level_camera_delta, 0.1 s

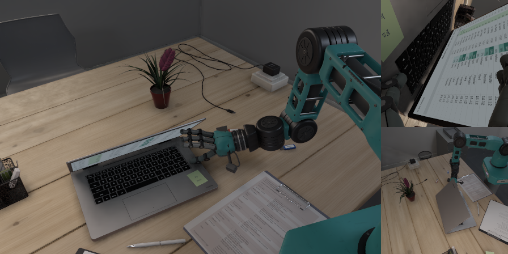R 5 602 640, -97 26 -6, -23 -93 -28, 106, tips 0 -55 122, 19 69 120, 0 68 120, -19 73 117. Camera 676, 1 63 78, 100 -1 0

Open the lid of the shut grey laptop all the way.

R495502503488505499500t500474489i500500500m500499501r500507495
